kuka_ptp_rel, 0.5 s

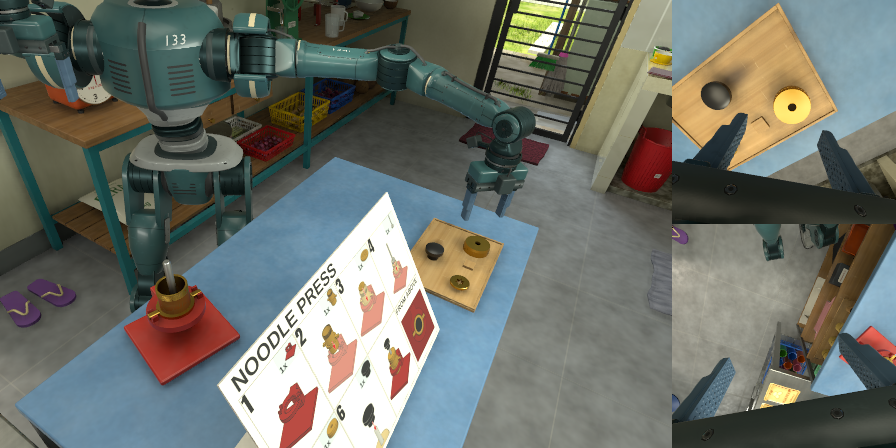R joints 131 41 -94 115 -52 97 -104, 327 -132 349, 0 0 -100, 0 100 0, 110. L joints 111 84 -120 48 98 -85 -26, 326 731 119, 0 0 -100, -18 98 0, 75. Torso joints 448. Base. Camera 1084 329 662, -79 8 -61, 5 100 7

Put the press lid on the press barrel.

R: PTP_REL {A1 -0.03, A2 -0.06, A3 -0.02, A4 -0.04, A5 -0.02, A6 -0.01, A7 0.00}
L: PTP_REL {A1 -13.98, A2 -4.24, A3 -1.90, A4 -7.52, A5 12.93, A6 9.51, A7 -3.69}
